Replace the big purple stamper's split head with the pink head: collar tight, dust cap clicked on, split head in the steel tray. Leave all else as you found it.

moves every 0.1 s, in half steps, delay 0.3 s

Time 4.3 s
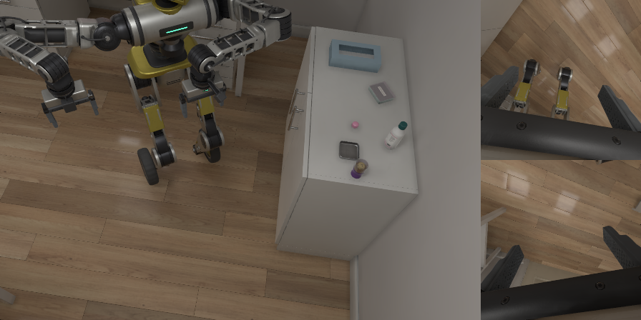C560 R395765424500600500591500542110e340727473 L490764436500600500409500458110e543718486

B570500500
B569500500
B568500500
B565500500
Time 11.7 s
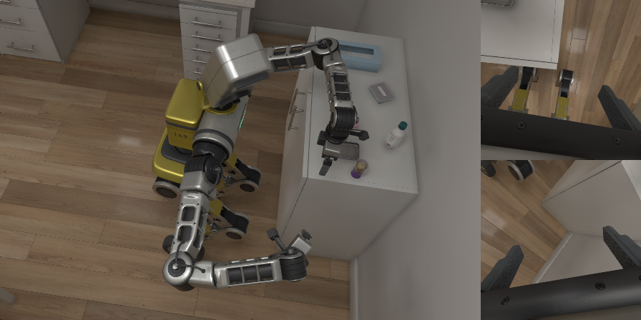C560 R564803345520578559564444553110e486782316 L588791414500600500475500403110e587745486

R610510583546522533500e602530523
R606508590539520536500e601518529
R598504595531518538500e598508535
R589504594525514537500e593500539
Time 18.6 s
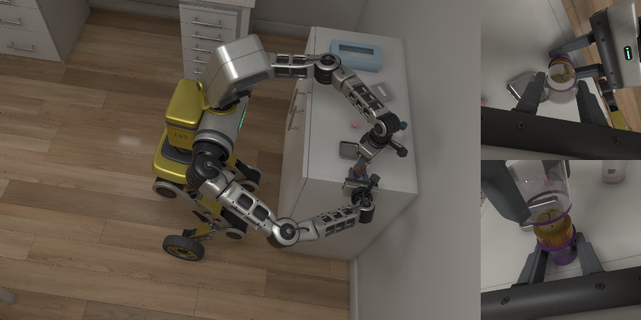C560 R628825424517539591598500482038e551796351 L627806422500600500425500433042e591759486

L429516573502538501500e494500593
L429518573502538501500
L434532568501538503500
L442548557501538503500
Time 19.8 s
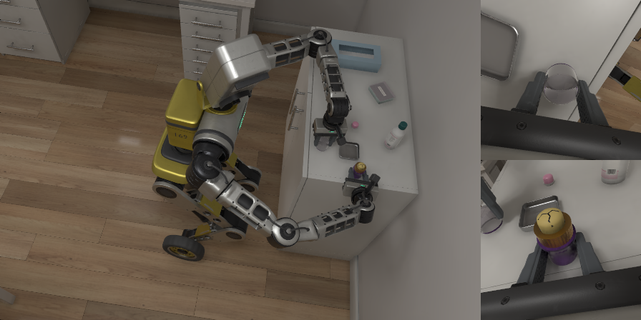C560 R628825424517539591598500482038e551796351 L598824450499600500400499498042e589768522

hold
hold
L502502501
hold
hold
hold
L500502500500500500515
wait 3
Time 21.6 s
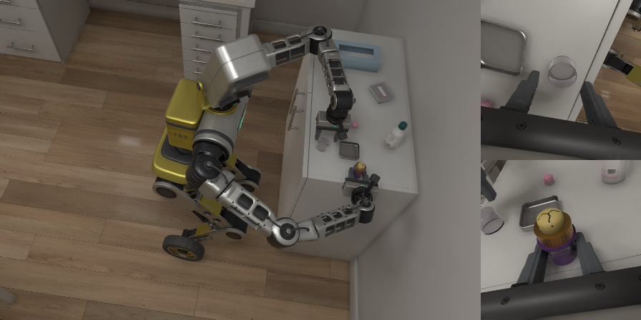C560 R628825424517539591598500482038e551796351 L600812449500600500403500526057e589761520

L545494452500592500500e511504444
L547500453500594500500e508506445
L547500453498594499500e507502439
L547500453498592499500
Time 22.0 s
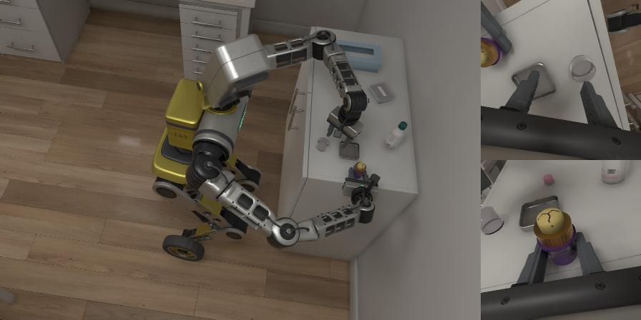C560 R628825424517539591598500482038e551796351 L608806440499600500442500582057e592761508

L544502454499592497500
L543502456499592497500
L540500461498594499500
L535500467498594499500e494496446
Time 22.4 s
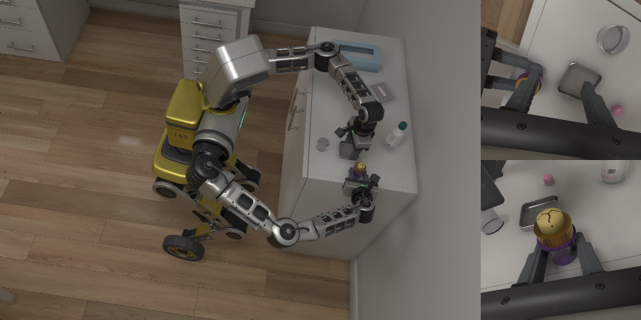C560 R628825424517539591598500482038e551796351 L619806430499600500509500600057e593762495

L523500476499572497500
L510500490499534497500
hold
hold
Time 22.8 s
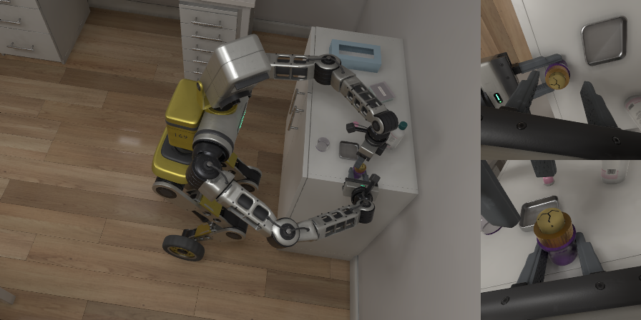C560 R628825424517539591598500482038e551796351 L627806422499600500570500572057e591762483

L500500500500500500500
hold
hold
L498532499
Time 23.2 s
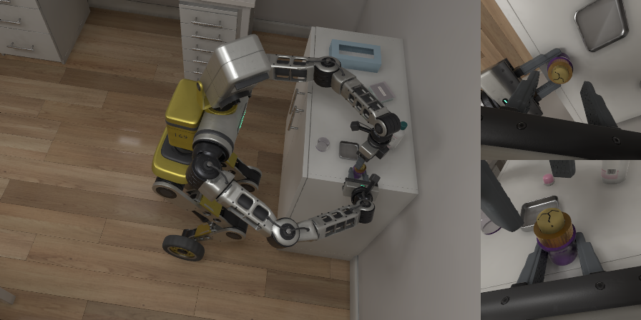C560 R628825424517539591598500482038e551796351 L627806422500600500576500565057e591762483

L499560497
L501554498
L500530500
hold
L502504501
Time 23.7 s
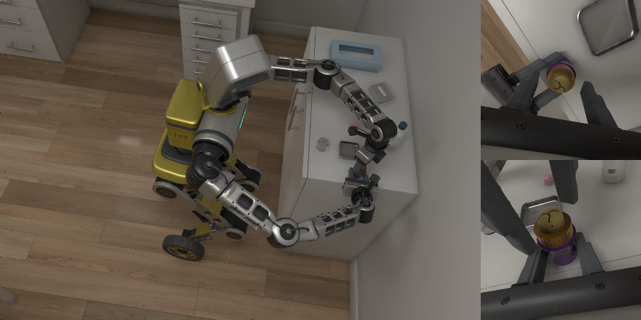C560 R628825424517539591598500482038e551796351 L627815421500600500576500566057e592767484

hold
L500500500500500500460
L500500500500500500460
L500500500500500500460
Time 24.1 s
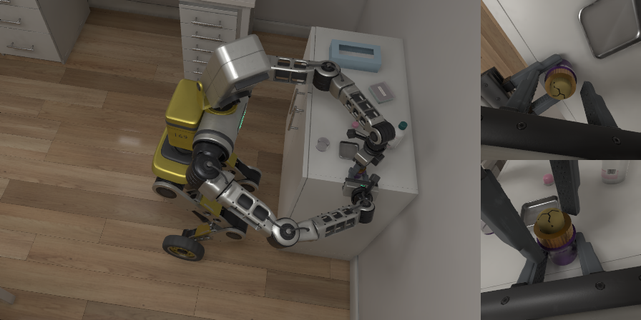C560 R628825424517539591598500482038e551796351 L627817421500600500575500566057e592768484

L500500500500500500490
L500500500500500500490
L500500500500500500490
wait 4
L500500500500454500500
L500500500500408500500e500494500
L500500500500390500500
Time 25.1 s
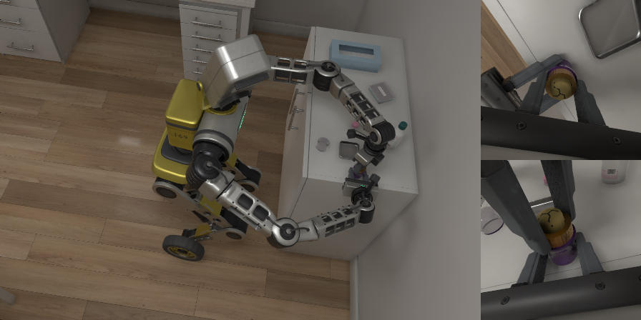C560 R628825424517539591598500482038e551796351 L627817421500600500576500566037e592768484

L500500500500390500500
L500500500502390501500
L500500500502390501500e498496499
L500500500502390501500
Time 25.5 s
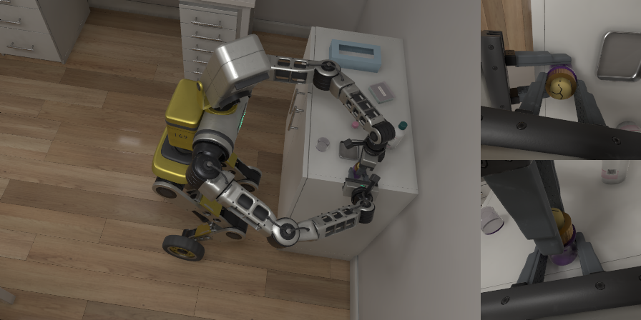C560 R628825424517539591598500482038e551796351 L627817421500600499511501599037e592768484

L499500502502390501500
L500500500502390501500e497494501
L500500500502392501500
L500500500502392501500
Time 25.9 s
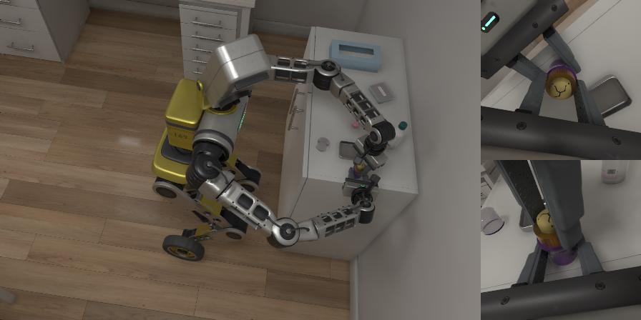C560 R628825424516539591598501482038e551796351 L627817421500600499434500575037e592768484

L499500502502390501500
L499500502502390501500e498494499
L500500500500390500500
L500500500499390502500
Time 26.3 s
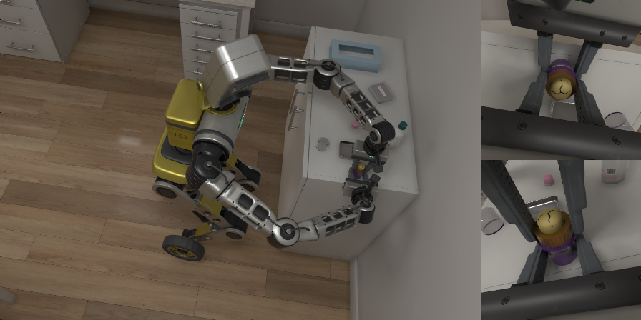C560 R628825424516539591598501482038e551796351 L627817421500600500400500502037e592767484

L500500500499390502500
L500500500499390502500e500494500
L500500500500390500500
L500500500500390500500
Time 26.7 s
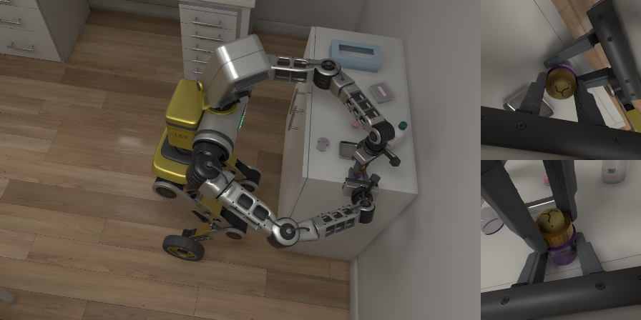C560 R628825424516539591598501482038e551796351 L627817421500600500424500436037e592766484

L500500500499390502500
L500500500499390502500e499492497
L500500500500392500500
L500500500500392500500
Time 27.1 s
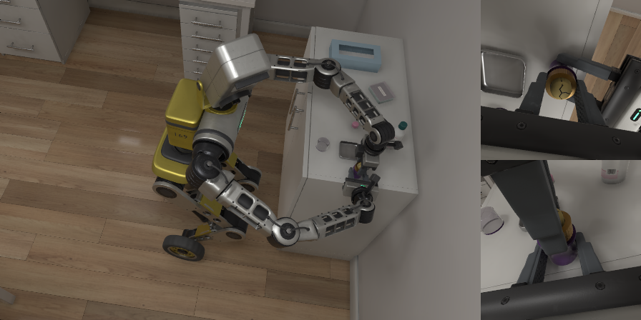C560 R628825424516539591598501482038e551795351 L627817421500600500506500400037e592766484

L500500500500390500500
L500500500500390500500
L500500500500390500500e499490497
L500500500500390500500
